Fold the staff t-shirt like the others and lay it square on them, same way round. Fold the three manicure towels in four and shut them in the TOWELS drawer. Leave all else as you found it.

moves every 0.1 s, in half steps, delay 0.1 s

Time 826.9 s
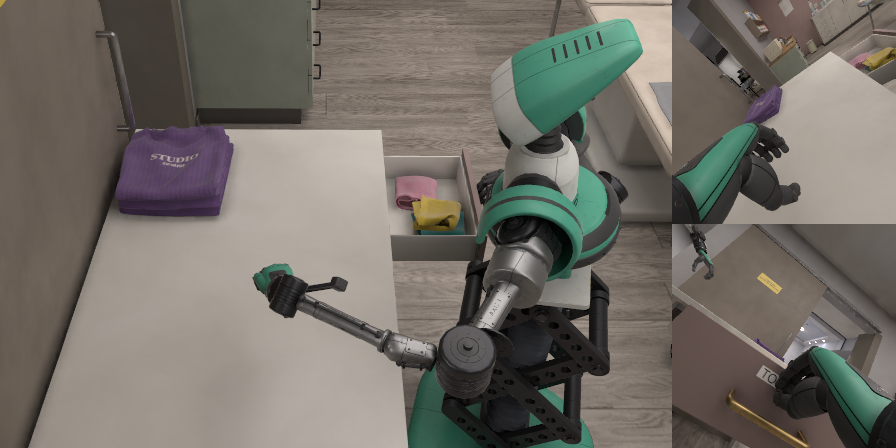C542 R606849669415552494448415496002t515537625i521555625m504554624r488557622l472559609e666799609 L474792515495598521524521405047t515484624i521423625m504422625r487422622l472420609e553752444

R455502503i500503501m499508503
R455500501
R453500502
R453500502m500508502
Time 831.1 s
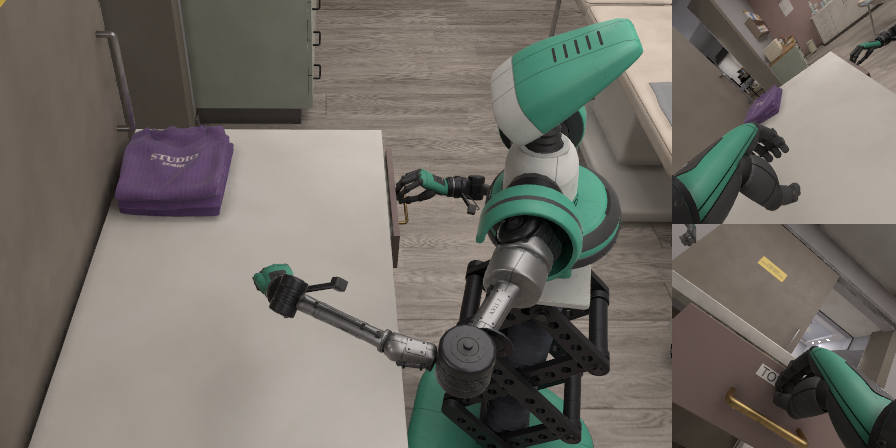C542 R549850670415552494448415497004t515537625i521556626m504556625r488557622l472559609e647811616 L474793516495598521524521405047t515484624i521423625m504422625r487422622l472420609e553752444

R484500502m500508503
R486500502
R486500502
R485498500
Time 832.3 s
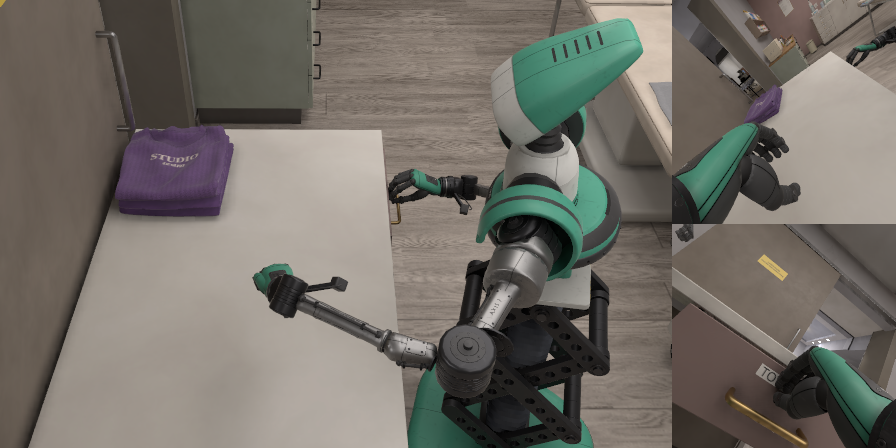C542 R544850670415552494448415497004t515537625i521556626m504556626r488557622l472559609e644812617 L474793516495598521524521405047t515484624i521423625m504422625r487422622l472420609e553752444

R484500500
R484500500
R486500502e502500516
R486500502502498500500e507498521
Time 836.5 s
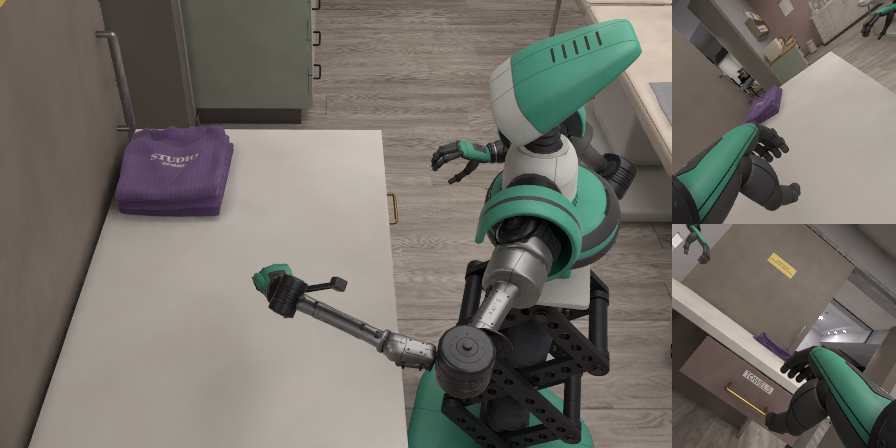C542 R578831674427567490433426491061t515509625i521585626m504585625r488584622l472587609e674792618 L474793516495598521524521405047t515484624i521423625m504422625r487422622l472420609e553752444

done
